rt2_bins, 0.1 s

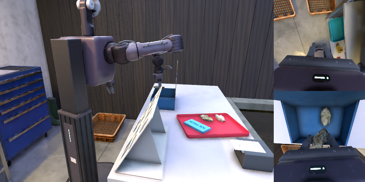R 491 -277 934, 11 -8 -99, -91 -40 -7, 56. L 459 188 829, 26 -17 -95, 0 -98 17, 26. Base. Camera -732 -801 1342, 81 49 -31, 51 -86 -2

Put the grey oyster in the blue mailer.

0 145 131 126 125 130 135 148 128 128 128 128 128 128 194 128 128 128
